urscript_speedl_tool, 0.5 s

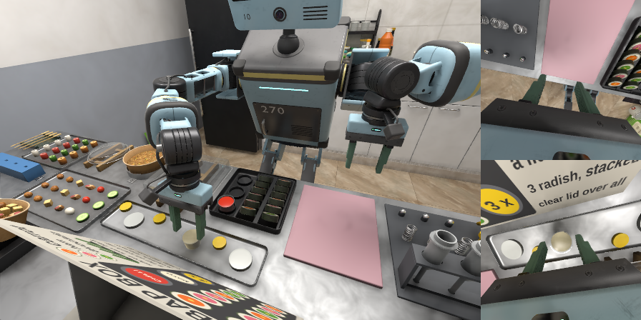R -141 416 356, -7 98 -17, -92 1 40, 56. L 289 325 461, 0 100 1, -92 0 39, 56. Base. Camera 1273, -3 54 84, 100 5 0

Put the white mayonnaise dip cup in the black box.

speedl(in_tool([-0.005, 0.001, 0.027, 0.00, 0.00, 0.00]), a=5) # right
rq_move(140) # right
speedl(in_tool([0.000, 0.000, 0.000, 0.00, 0.00, 0.00]), a=5) # left
rq_move(124) # left
set_base([0.000, 0.000, 0.000])
